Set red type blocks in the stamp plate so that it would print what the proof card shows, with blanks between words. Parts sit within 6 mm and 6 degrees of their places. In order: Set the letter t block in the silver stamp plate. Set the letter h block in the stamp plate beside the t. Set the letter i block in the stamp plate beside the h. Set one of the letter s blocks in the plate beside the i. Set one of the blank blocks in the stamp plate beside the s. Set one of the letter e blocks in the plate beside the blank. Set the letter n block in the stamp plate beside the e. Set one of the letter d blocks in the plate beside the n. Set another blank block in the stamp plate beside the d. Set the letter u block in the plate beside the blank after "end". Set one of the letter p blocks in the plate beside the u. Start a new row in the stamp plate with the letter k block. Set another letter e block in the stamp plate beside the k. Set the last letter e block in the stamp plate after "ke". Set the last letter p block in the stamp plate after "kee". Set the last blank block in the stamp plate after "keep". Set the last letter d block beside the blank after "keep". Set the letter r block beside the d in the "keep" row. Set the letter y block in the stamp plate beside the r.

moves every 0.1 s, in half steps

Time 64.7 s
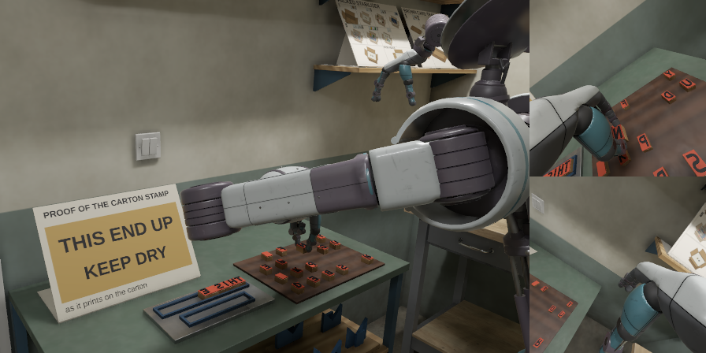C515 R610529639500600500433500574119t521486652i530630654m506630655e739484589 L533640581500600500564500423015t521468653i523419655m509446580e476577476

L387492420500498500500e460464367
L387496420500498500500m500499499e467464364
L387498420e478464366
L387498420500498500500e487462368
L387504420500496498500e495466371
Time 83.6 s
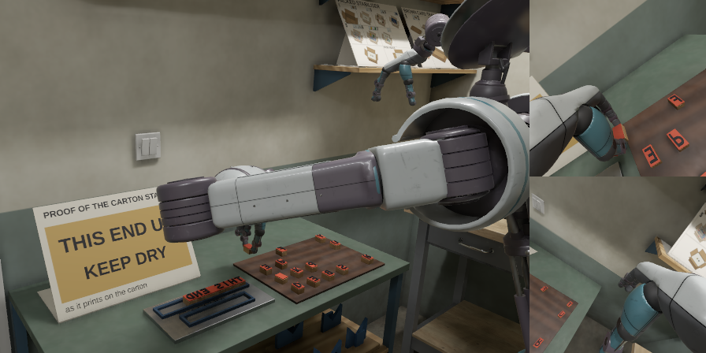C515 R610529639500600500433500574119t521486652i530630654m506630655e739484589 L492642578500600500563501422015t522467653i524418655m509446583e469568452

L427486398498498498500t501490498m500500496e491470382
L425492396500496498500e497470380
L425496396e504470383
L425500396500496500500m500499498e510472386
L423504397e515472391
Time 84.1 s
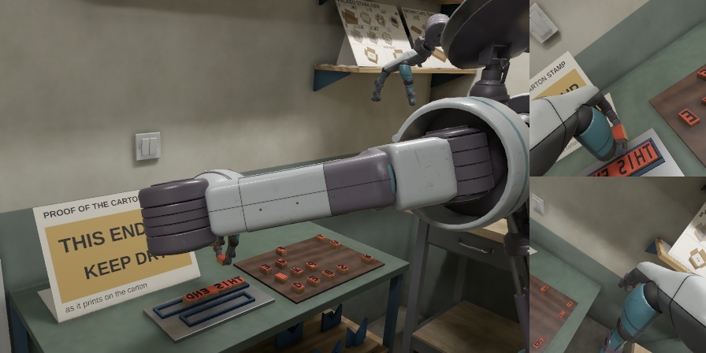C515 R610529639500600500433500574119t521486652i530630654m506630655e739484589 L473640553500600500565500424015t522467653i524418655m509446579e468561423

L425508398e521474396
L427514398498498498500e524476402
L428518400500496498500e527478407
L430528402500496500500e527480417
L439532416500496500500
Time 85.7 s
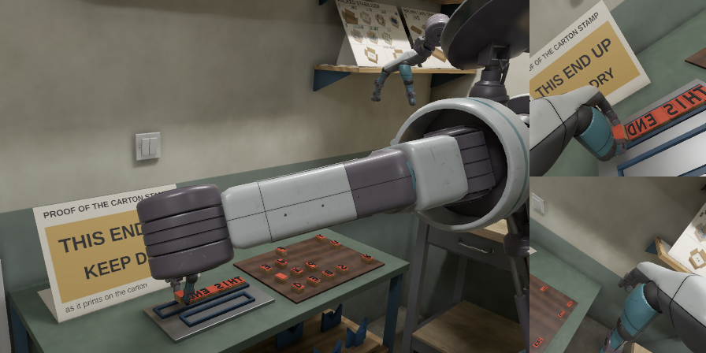C515 R610529639500600500433500574119t521486652i530630654m506630655e739484589 L451652521500600499569499428015t522467653i524418655m509445579e476556394

L500522500
L500514500
L500508500
L502506502
L502504502
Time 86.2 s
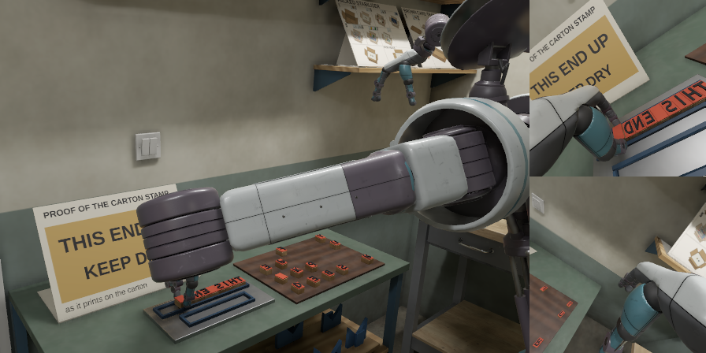C515 R610529639500600500433500574119t521486652i530630654m506630655e739484589 L451656521500600500569499428015t522467653i524418655m509445579e476557395

hold
L502502500500500500500
Lt502490498i501511497m500499500
hold
Lt501495499i500506499
L500504500t500501500i501500500m500501500
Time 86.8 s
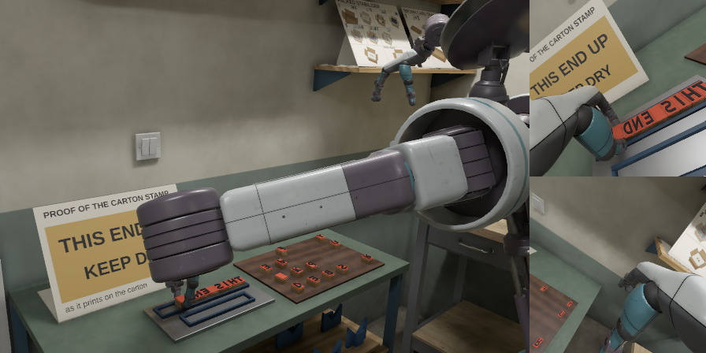C515 R610529639500600500433500574119t521486652i530630654m506630655e739484589 L451656522500600500569500428016t522467653i523417655m509444579e476557395

Lm500501500
Lt500501500i500499500
Li500499500
L500500500t500501500i499498500
L502494502t500505500i499494500m500500501
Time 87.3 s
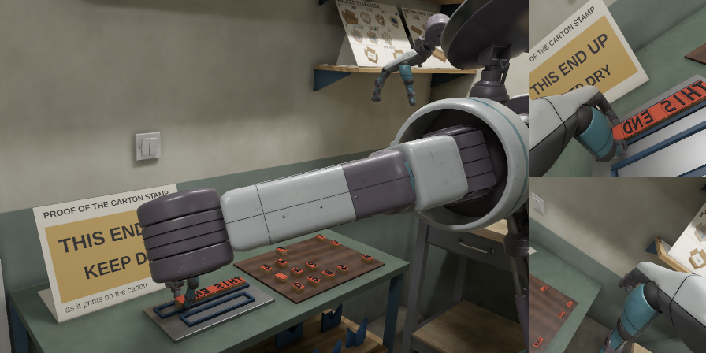C515 R610529639500600500433500574119t521486652i530630654m506630655e739484589 L451656521500600500569500428018t521469653i523416655m509445579e476557395

L503480504t500510500i498489500m500501507
L515464515t500507500m500502509
L532450530500502500500t500503500i499496500m500500510
L559448554500504500500i500501500m500499507e486494531
L577452573500504500500m500499505e480502553
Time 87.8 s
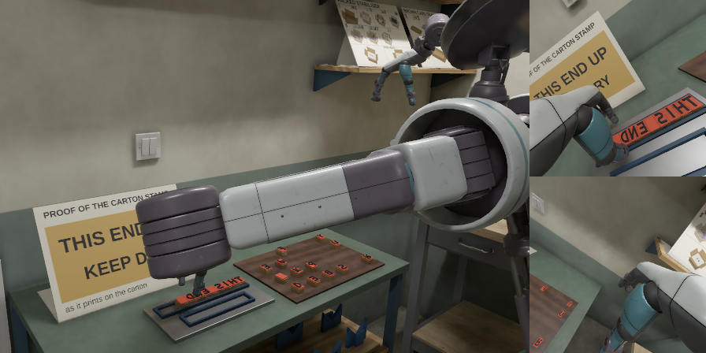C515 R610529639500600500433500574119t521486652i530630654m506630655e739484589 L457648527500600500569500427030t521477653i521406655m509446590e475556397

L593460588500504500500e475514572
L597472591500504500500e474522587
L600480593500504500500e476526598
L600484593500504500500e480530606
L602488592500504500500e483528613
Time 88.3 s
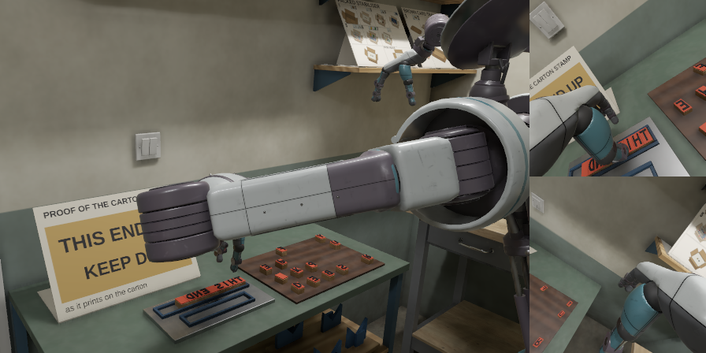C515 R610528639500600500433500574119t521486652i530630654m506630655e739484588 L481640549500600501566501425029t521476653i522407655m509446592e469561419

L602496592498504500500e487530621
L600496595500504500500e494530624
L600496595500506500500e502532626
L600502593e510532626
L600502593500504500500e517530629
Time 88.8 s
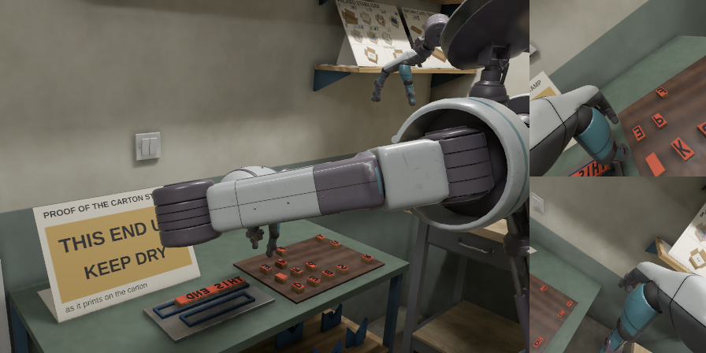C515 R610529639501600500433500574119t521486652i530630654m506630655e739484589 L506639572500600500564500423029t521476653i522408655m509446592e469569450

L600504593500504500500e525528630
L602508592500504500500e531530628
L600506595500504500500e539526627
L600510593500504500500e547526625
L600512593502504500500e554524620
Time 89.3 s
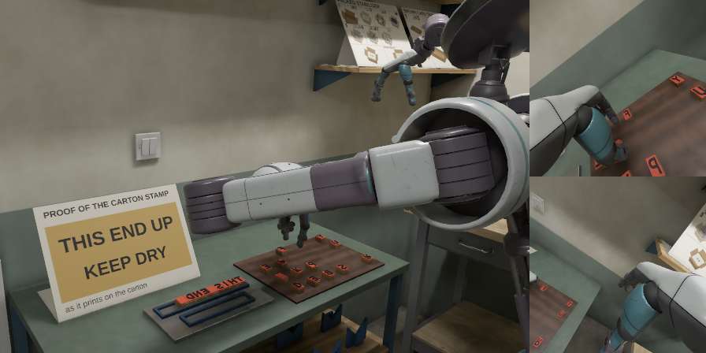C515 R610529639501600500433500574119t521486652i530630654m506630655e739484589 L531641596500600499561499421029t521476653i522408655m509446592e477575482

L602516592502504500500e559526617
L599518591502504502500e567524611
L599520591500504502500e572524608
L595522590502504500500e576520599
L592528584502504500500e576522589
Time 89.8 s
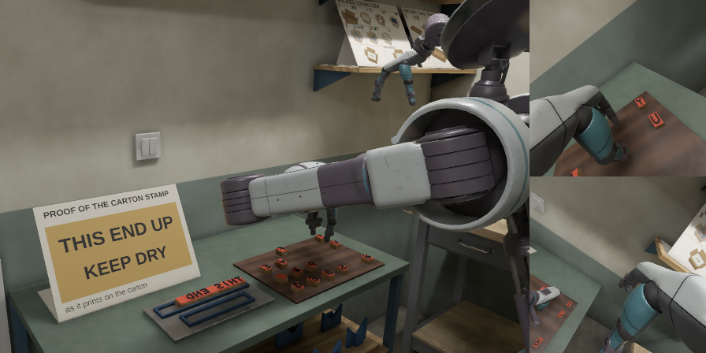C515 R610529639501600500433500574119t521486652i530630654m506630655e739484589 L556646619500600499558499419029t521476653i522408655m509446592e494581510

L575530571502504500500e569520570
L557532552502506500500e555518550
L533526532
L515518513502504500500
L503510504
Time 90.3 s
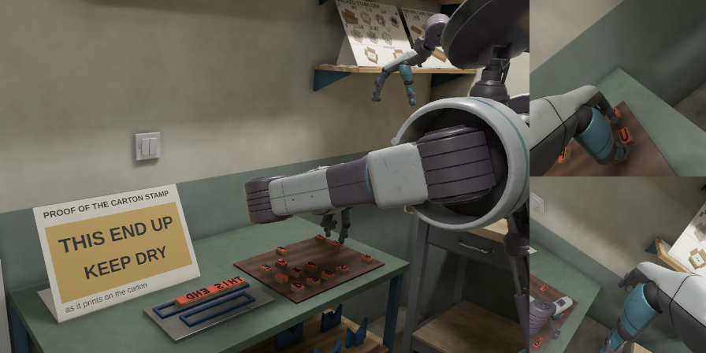C515 R610529639500600500433500574119t521486652i530630654m506630655e739484589 L569652631500600499556499417029t521476653i522408655m509446592e507585522

hold
hold
hold
hold
L504512501t500497500i501505500
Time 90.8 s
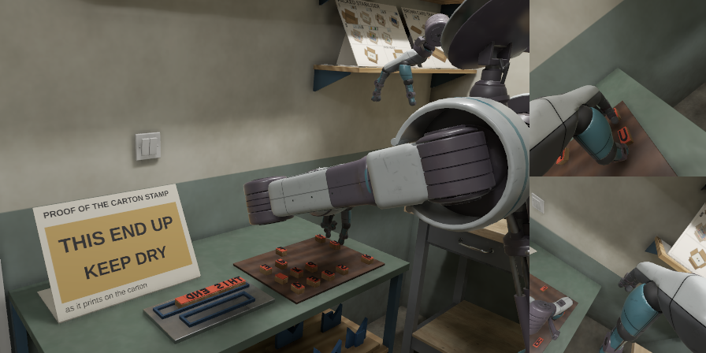C515 R610529639500600500433500574119t521486652i530630654m506630655e739484589 L569653631500600500555500417029t521476653i522408655m509446592e506585522

L506524501500498500500t500495500i501506500
L506528501i501507500
L502520502t500496500i500506500
L500510500t500496500i500506500
Lt500496500i501506500
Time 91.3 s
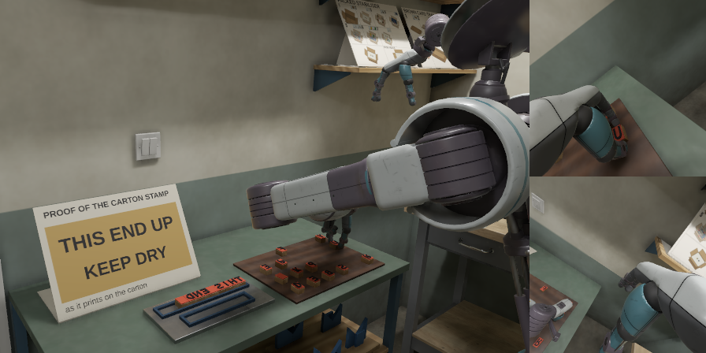C515 R610529639500600500433500574119t521486652i530630654m506630655e739484589 L570658631500600500556499417019t521471653i523417655m509446592e508588522

Lt500496500i501506500
Lt500498499i500503499
Lt501494499i501507498m500500498
L498494498t501490498i501510497m500501496
L495480497t501489498i502510497
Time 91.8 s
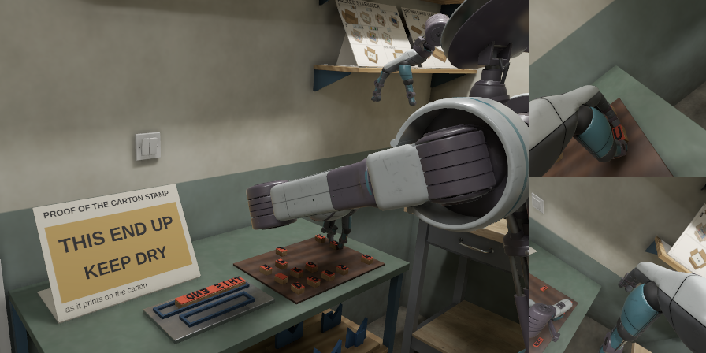C515 R610529639500600500433500574119t521486652i530630654m506630655e739484589 L570657631500600500556500417016t521470653i523420655m509446591e508588522

L485464487t501488498i502511498m500500496e478478492
L468450470500498500500m500500496e461470477
L443446448500496500500m500500496e440468453
L418448426500496500500i501511497m500500496e425470427
L401458409498496500500e414472405
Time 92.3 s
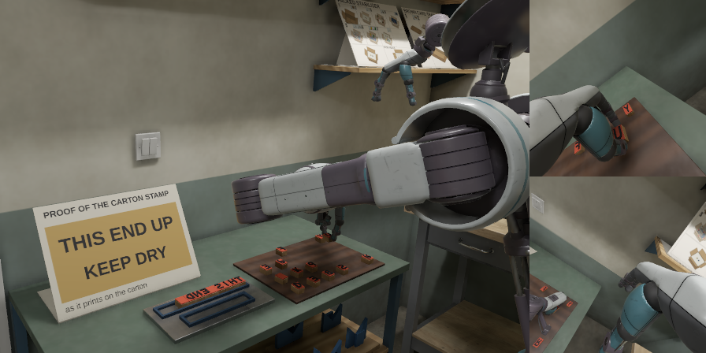C515 R610529639500600500433500574119t521486652i530630654m506630655e739484589 L560646621500600501557500418015t522469653i524419655m509446584e497582513

L393466403m500500496e416474392
L393476403498496500500e421474385
L393482403e430474379
L393486403498496498500t501489498m500499498e437474374
L391490403498496498500e444474368
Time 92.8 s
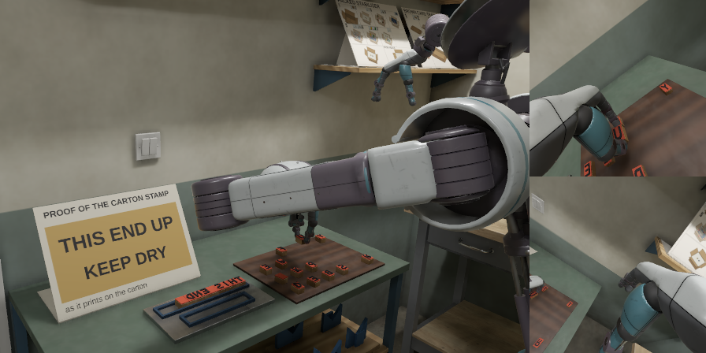C515 R610529639500600500433500574119t521486652i530630654m506630655e739484589 L533640597500600500560500420015t522469653i523420655m509446580e478575484

L393494401e452474367
L393496401500496500500m500499499e461472365
L393498403e469470363
L393500403498496500500e478468364
L393502403498496500500e486468366
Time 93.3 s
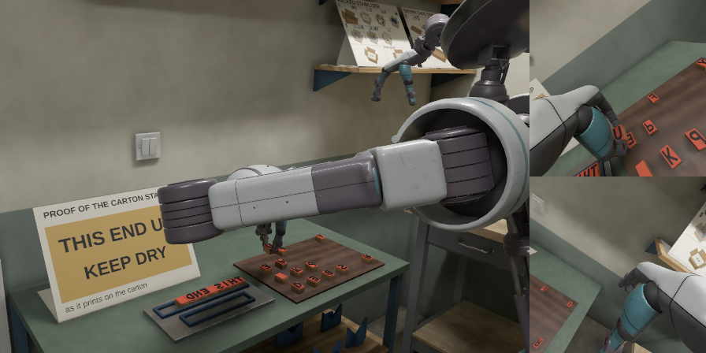C515 R610529639500600500433500574119t521486652i530630654m506630655e739484589 L507639573500600500562500422016t521469653i523420655m509445579e468569450

L394502405e494468367
L394506405500496498500e503468369
L393508403e510468374
L391508403500496500500e515466381
L393514403500496500500e521468388
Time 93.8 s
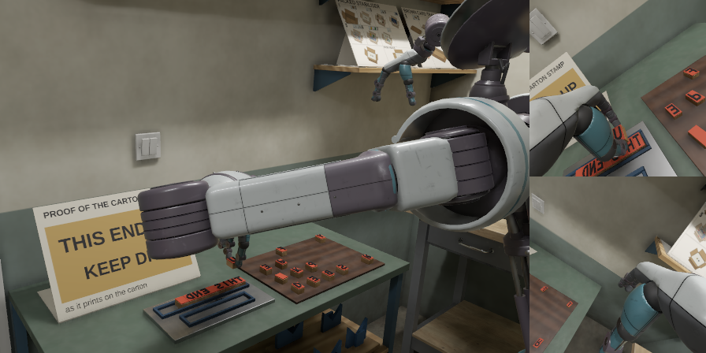C515 R610529639500600500433500574119t521486652i530630654m506630655e739484589 L480640549500600500564500423016t521469653i523420655m509444579e469560418

L394516405500496500500e525470397
L396518404500496500500e526472405
L398524406500496500500e527476417
L406526412500496500500
L421526430500496500500
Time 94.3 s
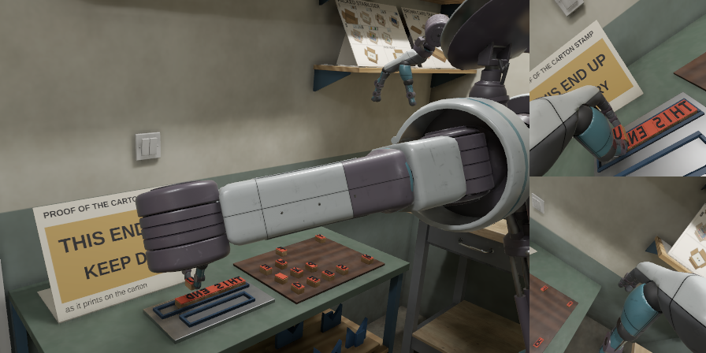C515 R610529639500600500433500574119t521486652i530630654m506630655e739484589 L454645525500600500567500425016t521469653i523420655m509444579e476554395

L441530446500496500500
L463524468
L483518485500496500500
L495510497
hold
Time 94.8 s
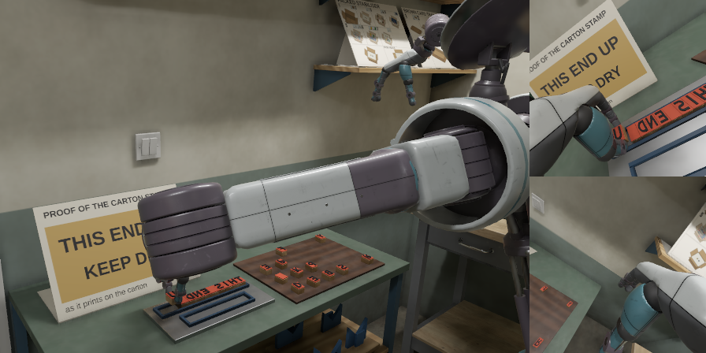C515 R610529639500600500433500574119t521486652i530630654m506630655e739484589 L446651517501600500569500427016t521469653i523420655m509444579e478554391

hold
hold
L502502500
L502506500
L502518500500498500500
L502526500
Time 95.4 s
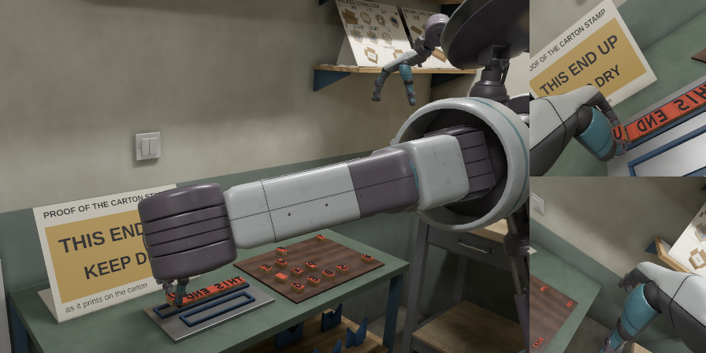C515 R610529639500600500433500574119t521486652i530630654m506630655e739484589 L446652517500600500569500428016t521469653i523420655m509444579e478554391

L502524500
L500514500
L500508502
L502508502
hold
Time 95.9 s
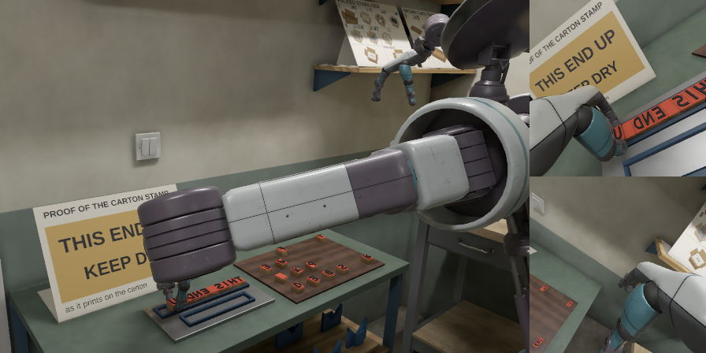C515 R610529639500600500433500574119t521486652i530630654m506630655e739484589 L446656518500600500569500428016t521469653i523419655m509444579e477556392

L502504502
hold
hold
hold
Lt501495499i501506499
Lt501500500i500501500
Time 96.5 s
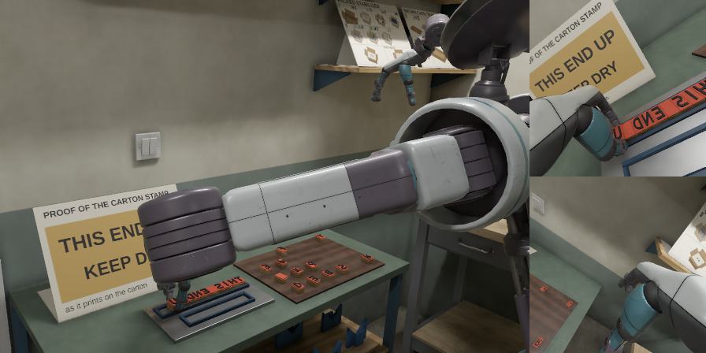C515 R610529639500600500433500574119t521486652i530630654m506630655e739484589 L446656518500600500569500428016t521469653i523419655m509444579e477556393

Lt500501500i500499500
L500504500
L500502500t500501500i500499500
L500498500t500501500i500499500
L502486502t500505500i499494500m500500501
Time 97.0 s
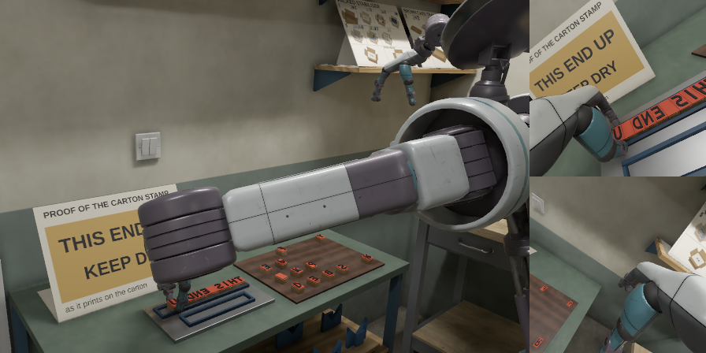C515 R610529639500600500433500574119t521486652i530630654m506630655e739484589 L447656518500600500569500428019t521471654i523417655m509444579e477556393

L507472507500502500500t500507500i499489499m500501506
L522454520500512500500t500507500m500502509
L539444535498526500500t500503500i499495500m500502509
L553446551500542500500t500500499i500499500m499500508e491482516
L560460558500556500500t500499500
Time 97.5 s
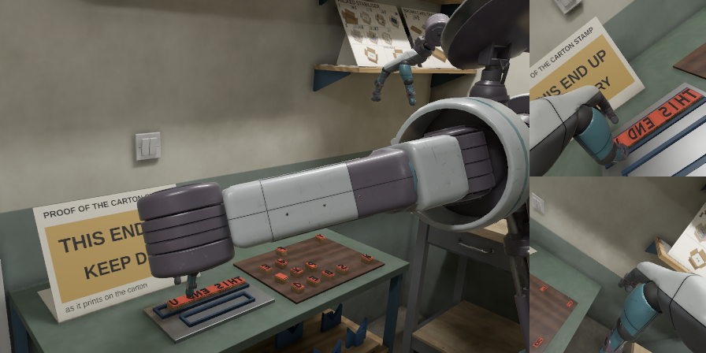C515 R610529639500600500433500574119t521486652i530630654m506630655e739484589 L453646524500600500557500418030t521477653i522407655m509447589e477553393

L558474558500566500500m500499503
L558484556500572498500m500499502
L556486556500574498500
L558486556500574498500m500500501
L560490558500576498500e477502568
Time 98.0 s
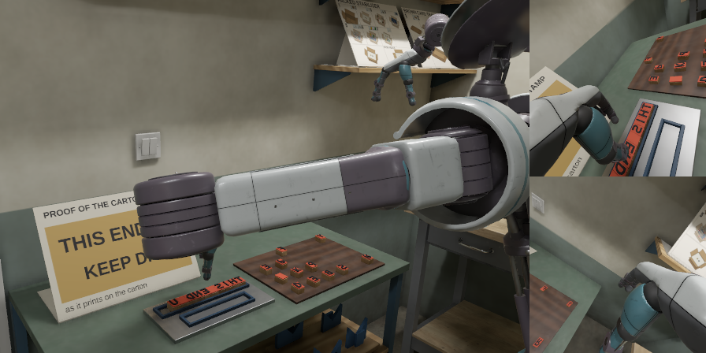C515 R610529639500600500433500574119t521486652i530630654m506630655e739484589 L468641538499600499500499400030t521477653i522407655m509445593e472553404

L561492560502578498500
L563494563502580498500
L566498565500582498500
L568500566500586498500e483528620
L568504566498586498500e487528631
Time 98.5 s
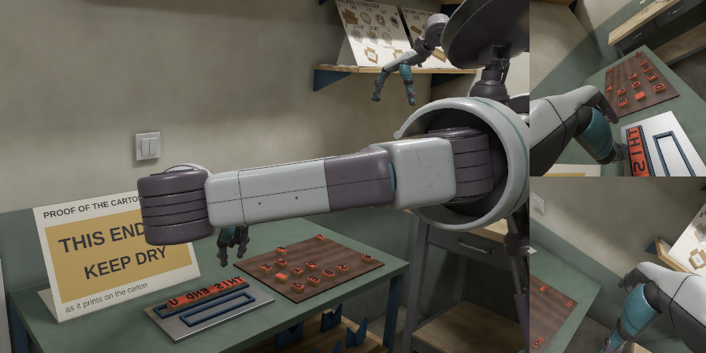C515 R610529639500600500433500574119t521486652i530630654m506630655e739484589 L484639553499600500436500423030t521477653i522407655m509446593e467557426

L568504566498586498500e494526638
L570508566498584498500e504526644
L568508566498584500500e511522649
L568510566498586500500e520520655
L568514566498586500500e531518657
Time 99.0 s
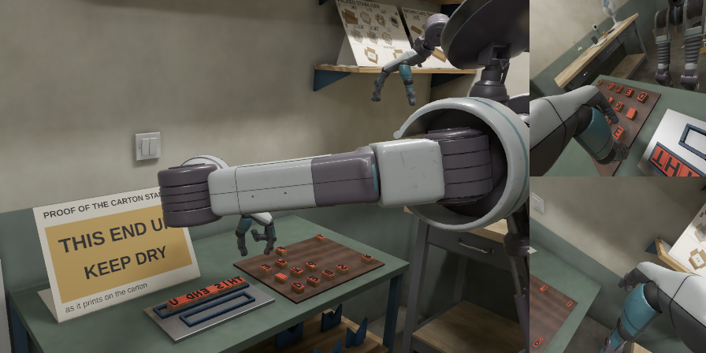C515 R610529639501600500433500574119t521486652i530630654m506630655e739484589 L501641569500600501401500485030t521477653i522407655m509446593e468563461

L568514566498586500500e540512655
L568520564498584502500e550508653
L567526562498582502500e560510649
L562528559498576502500e563508636
L552534549498566502500e561510612
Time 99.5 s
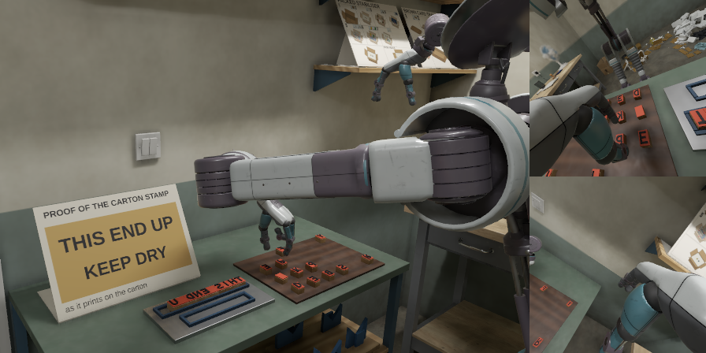C515 R610529639501600500433500574119t521486652i530630654m506630655e739484588 L517646585501600501416500554030t521477653i522407655m509446593e481566497

L537534534498550502500e549510582
L518522519498534502500
L505512507500518502500
L500506500500508502500
hold
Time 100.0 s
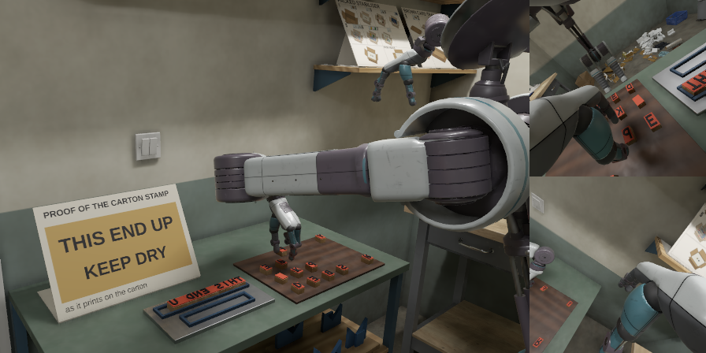C515 R610529639500600500433500574119t521486652i530630654m506630655e739484589 L522651589500600500433500574030t521477653i522407655m509446593e488568508

L500500500
hold
L500502500t500498500
L493514493500498500500t500495500i500504500
L485532487t500495500
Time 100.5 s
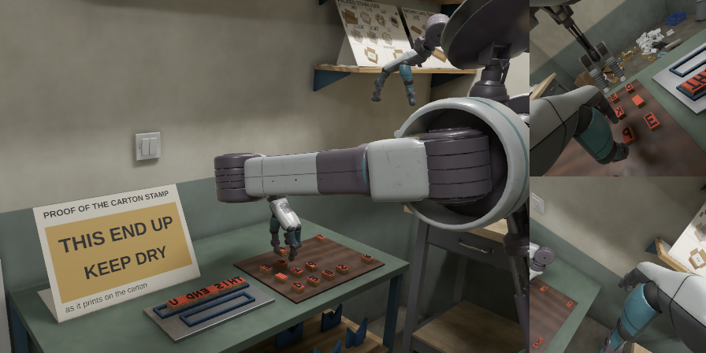C515 R610529639500600500433500574119t521486652i530630654m506630655e739484589 L522652589500600500433500574028t521475653i522408655m509446593e488568508

L485536487500496500500t500495500i500505500
L495526493500498500500t500495500i500505500
L500512500t500496500
Lt500495500i501505500
Lt500495500i501505500
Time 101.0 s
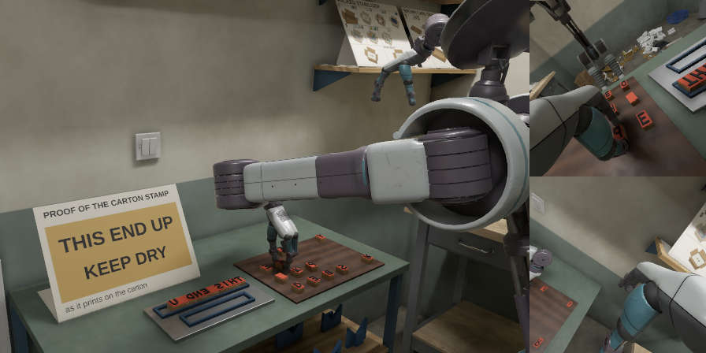C515 R610529639500600500433500574119t521486652i530630654m506630655e739484589 L520657587500600500432500573017t521468654i522415655m509446593e488571507

Lt500495500
Lt500497499i500502499
Lt500493498i500506498m500500497
Lt501490497i501510498m500501496
L498488498i501510498
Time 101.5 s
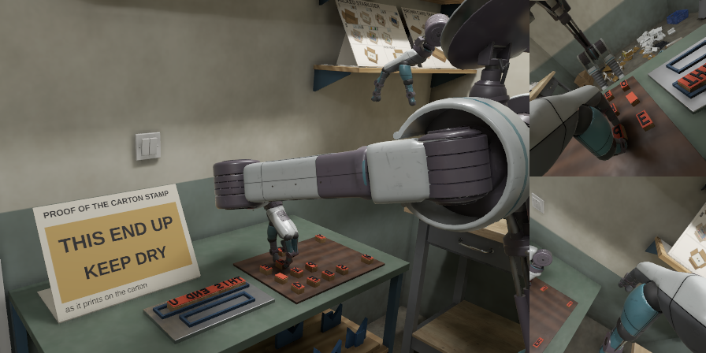C515 R610529639500600500433500574119t521486652i530630654m506630655e739484589 L520657587500600500432500573015t521466653i523416654m509446591e488571507

L495474495t501490498i501511498m500500496
L480456481500490500500m500500496e474472470
L465448466500478500500m500500496e459468447
L445448450500462500500m500500496e447472417
L438456441500446498500e445482395
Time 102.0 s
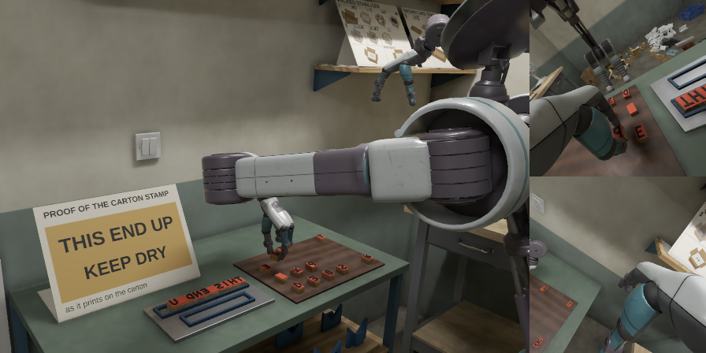C515 R610529639500600500433500574119t521486652i530630654m506630655e739484589 L514647582499600500423499564014t521466653i523417655m509446585e481565497

L432468436500432498500m500500496e445488374
L432476434500422498500e449492361
L432484432500416498500m500499497e455494352
L428486435502414498500e464490348
L428488433502416498500e474488348
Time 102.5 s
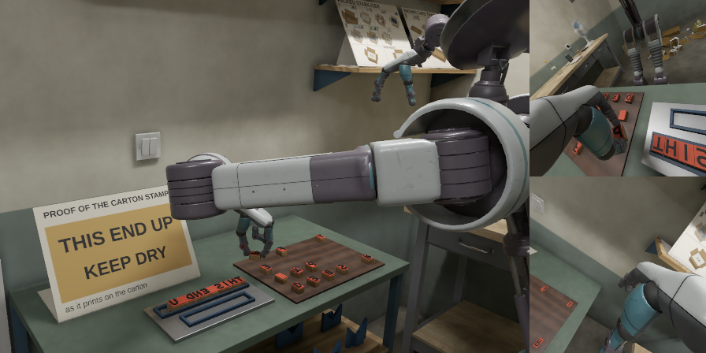C515 R610529639500600500433500574119t521486652i530630654m506630655e739485589 L497641566499600499400499503015t521466653i523417655m509445580e469562463

L430492432502416498500m500499498e485486348
L429496430502416500500e493484351
L428498433502416500500e502480353
L430500432502416500500e509480360
L430504432502414500500e515478367
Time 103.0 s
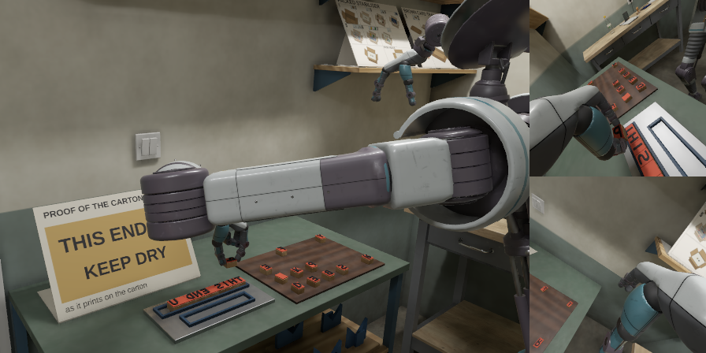C515 R610529639500600500433500574119t521486652i530630654m506630655e739484589 L479640549500600499423499436015t521466653i523417655m509444578e467558428

L430504432502414500500e521474376
L428506433502416500500e525474387
L430506434502418500500e527474399
L432512434502418500500e528478411
L435514437502420502500
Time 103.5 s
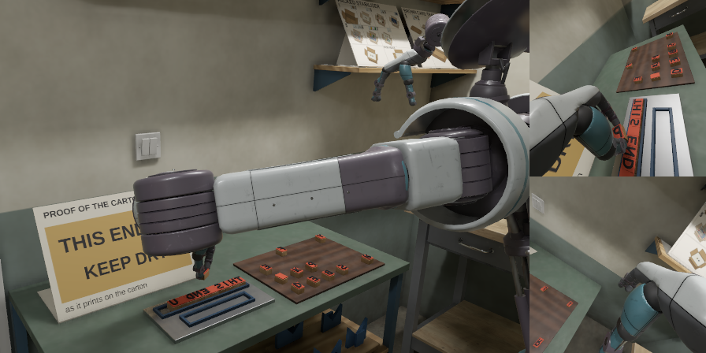C515 R610529639500600500433500574119t521486652i530630654m506630655e739484589 L462641532501600499484499401015t521466653i523417655m509444578e473551402

L438514441500424502500
L440516442500426502500e527508442
L438524441500426502500e527520450
L438530443500428502500e521514461
L446532453500436502500
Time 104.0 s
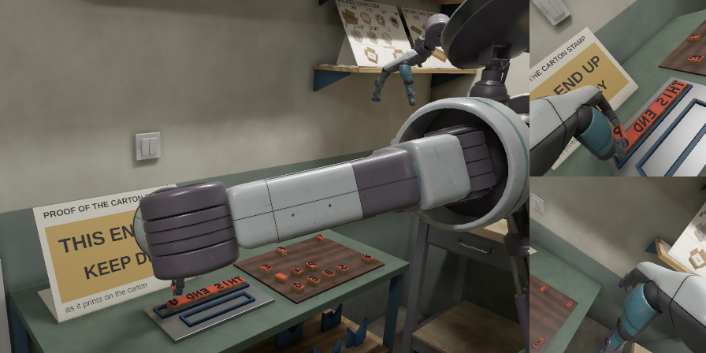C515 R610529639500600500433500574119t521486652i530630654m506630655e739484589 L446646518502600500547499412015t521466653i523417655m509444578e479553388

L463532466498450502500
L482526483499466504500
L493514495499480504500
hold
hold
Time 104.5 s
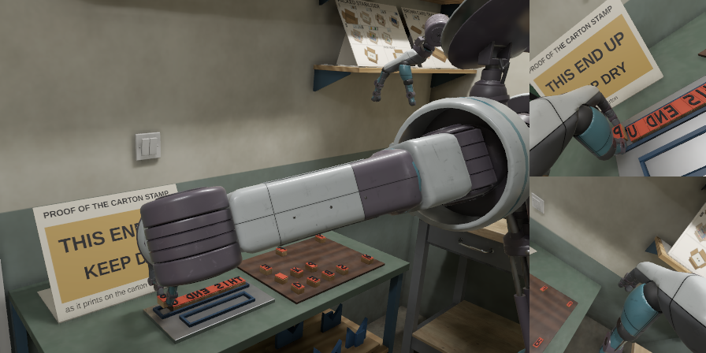C515 R610529639500600500433500574119t521486652i530630654m506630655e739484589 L441651513500600500569500427015t521466653i523417655m509444578e479554388

hold
hold
L502504500
L504508497500502500500
L504518497
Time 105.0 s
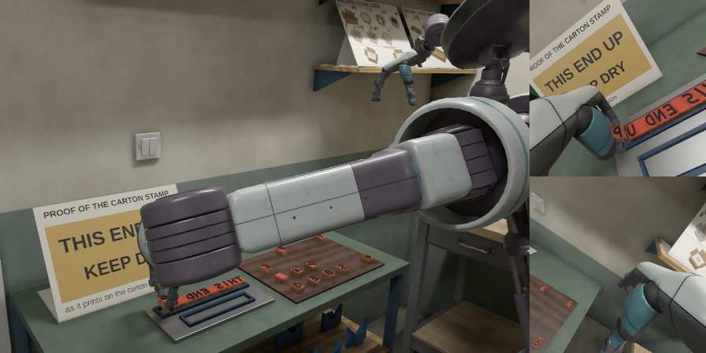C515 R610529639500600500433500574119t521486652i530630654m506630655e739484589 L442652513500600500568500427015t521466653i523417655m509444578e479554388

L500526498
L500528500
L500520500
L500510500
L500504500
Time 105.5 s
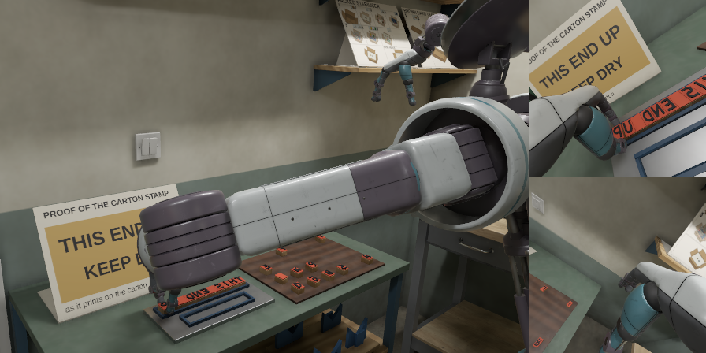C515 R610529639500600500433500574119t521486652i530630654m506630655e739484589 L442656513500600500568500427015t521466653i523417655m509444578e479556389

hold
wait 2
L500504500t501495499i501505499
Lt499500500i500500501
Lt500501500i500499500
Lt500501500
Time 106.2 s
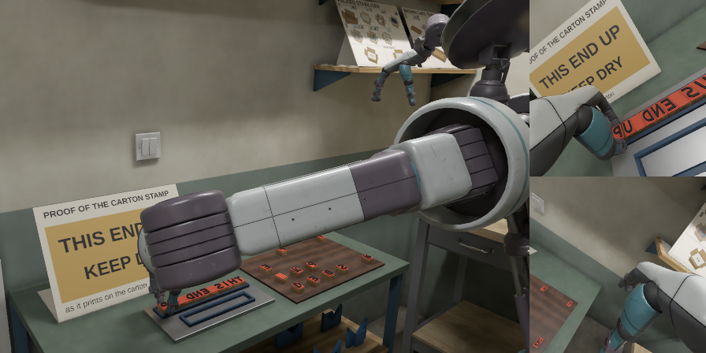C515 R610529639500600500433500574119t521486652i530630654m506630655e739484589 L442656513500600500568500427017t521467653i523415655m509444578e479556389

Lt500501500i500499500
L500498500t500501500i500499500
L502486502t500505500i499495500m500500501
L509472506500502500500t501510499i499490499m500501507
L526454517500512500500t500508500i499492500
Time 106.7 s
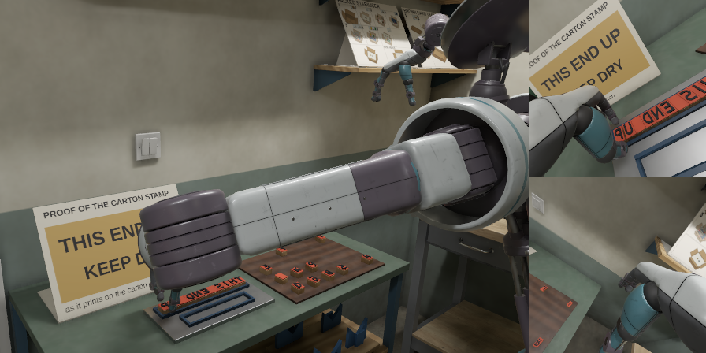C515 R610529639500600500433500574119t521486652i530630654m506630655e739484589 L443653514500600500567500426027t521474653i522408655m509445582e479555388

L547446530500524500500t500504500i499497500m500500507
L563450543500540500500i500501500m500500507
L573460549500556498500m500500507
L575472553500568498500e487492525
L575480553500574498500m500500503
